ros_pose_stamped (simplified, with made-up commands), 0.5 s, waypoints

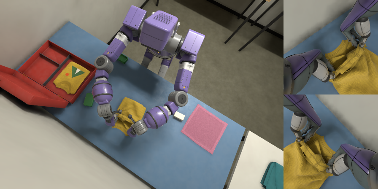R 607 -67 855, -53 0 -85, 83 24 -51, 0, tips 15 37 125, 21 51 126, 3 52 125, -13 47 122. L 607 75 855, -53 0 -85, -82 24 51, 1, tips 15 -36 125, 21 -51 126, 5 -53 125, -13 -47 122. Base. Camera 733 104 1899, -32 -7 -94, -42 91 8
right_pose: {position: {x: 0.6067, y: -0.0672, z: 0.8547}, orientation: {x: -0.592, y: -0.758, z: 0.168, w: 0.215}}
right_gripper: {position: 0.0000}
right_thumb: {thumb_x: 0.0149, thumb_y: 0.0366, thumb_z: 0.1250}
right_index: {index_x: 0.0214, index_y: 0.0506, index_z: 0.1257}
right_middle: {middle_x: 0.0035, middle_y: 0.0517, middle_z: 0.1255}
right_ring: {ring_x: -0.0128, ring_y: 0.0465, ring_z: 0.1217}
left_pose: {position: {x: 0.6069, y: 0.0747, z: 0.8546}, orientation: {x: 0.591, y: -0.758, z: -0.170, w: 0.218}}
left_gripper: {position: 0.0010}
left_thumb: {thumb_x: 0.0150, thumb_y: -0.0357, thumb_z: 0.1246}
left_index: {index_x: 0.0214, index_y: -0.0510, index_z: 0.1258}
left_middle: {middle_x: 0.0050, middle_y: -0.0525, middle_z: 0.1250}
left_ring: {ring_x: -0.0127, ring_y: -0.0474, ring_z: 0.1216}
base: {forward: 0.0000, left: 0.0000, turn_left: 0.000}

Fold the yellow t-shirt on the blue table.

right_pose: {position: {x: 0.6138, y: -0.0670, z: 0.8506}, orientation: {x: -0.588, y: -0.753, z: 0.182, w: 0.232}}
right_thumb: {thumb_x: 0.0169, thumb_y: 0.0521, thumb_z: 0.1185}
right_index: {index_x: 0.0199, index_y: 0.0466, index_z: 0.1227}
right_middle: {middle_x: 0.0045, middle_y: 0.0522, middle_z: 0.1235}
right_ring: {ring_x: -0.0133, ring_y: 0.0561, ring_z: 0.1227}
left_pose: {position: {x: 0.6119, y: 0.0750, z: 0.8492}, orientation: {x: 0.590, y: -0.752, z: -0.179, w: 0.231}}
left_gripper: {position: 0.0000}
left_thumb: {thumb_x: 0.0169, thumb_y: -0.0507, thumb_z: 0.1181}
left_index: {index_x: 0.0203, index_y: -0.0475, index_z: 0.1228}
left_middle: {middle_x: 0.0040, middle_y: -0.0530, middle_z: 0.1235}
left_ring: {ring_x: -0.0127, ring_y: -0.0549, ring_z: 0.1221}
